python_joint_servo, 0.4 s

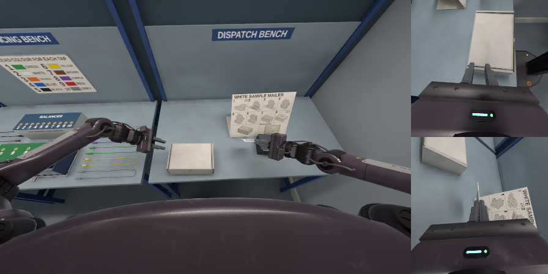R joints 50 87 -98 111 5 13 2, 450 -268 208, 58 61 -54, 71 -5 71, 0. L joints 43 62 -68 89 -49 18 17, 474 208 162, 11 -67 -74, -99 -2 -14, 24. Torso joints 945. Base. Camera 124 -3 791, 53 -2 -85, -3 -100 0
right.servo_j([0.873, 1.512, -1.712, 1.937, 0.082, 0.228, 0.031])
right.gripper.move(0.000)
left.servo_j([0.757, 1.079, -1.181, 1.553, -0.850, 0.316, 0.295])
left.gripper.move(0.024)
torso.move(0.945)
base.move(0.000, 0.000, 0.000)

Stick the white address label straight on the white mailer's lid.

right.servo_j([0.970, 1.331, -1.802, 2.041, 0.093, -0.042, 0.044])
left.servo_j([0.732, 1.038, -1.136, 1.570, -0.876, 0.223, 0.596])
left.gripper.move(0.000)
